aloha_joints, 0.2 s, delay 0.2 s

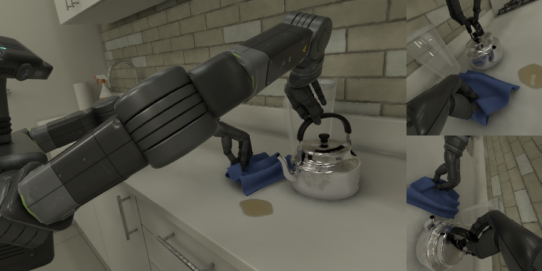R joints -33 130 51 61 134 -63 -67, 640 -415 175, 38 -22 -90, 51 86 0, 16, tips 16 30 124, 22 60 125, 5 62 125, -12 57 121, -27 57 109. L joints 112 -8 -91 60 -95 52 -141, 578 -233 31, -4 -19 -98, -79 61 -9, 0, tips 14 -38 124, 22 -49 125, 3 -49 125, -12 -47 122, -27 -49 109. Torso joints 165. Camera 65 -751 353, 58 76 -29, 77 -63 -12
[1.954, -0.144, -1.596, 1.048, -1.665, 0.909, -2.465, 0.00, 0.014, -0.038, 0.124, 0.022, -0.049, 0.125, 0.003, -0.049, 0.125, -0.012, -0.047, 0.122, -0.027, -0.049, 0.109, -0.574, 2.264, 0.896, 1.062, 2.338, -1.099, -1.168, 0.16, 0.016, 0.030, 0.124, 0.022, 0.060, 0.125, 0.005, 0.062, 0.125, -0.012, 0.057, 0.121, -0.027, 0.057, 0.109, 0.165]

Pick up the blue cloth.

[1.998, -0.077, -1.522, 1.196, -1.731, 0.777, -2.314, 0.00, 0.023, -0.084, 0.094, 0.017, -0.021, 0.109, 0.006, -0.034, 0.117, -0.012, -0.048, 0.122, -0.028, -0.049, 0.109, -0.573, 2.265, 0.895, 1.061, 2.337, -1.101, -1.166, 0.01, 0.016, 0.050, 0.117, 0.020, 0.051, 0.122, 0.005, 0.055, 0.122, -0.013, 0.054, 0.121, -0.027, 0.057, 0.109, 0.165]
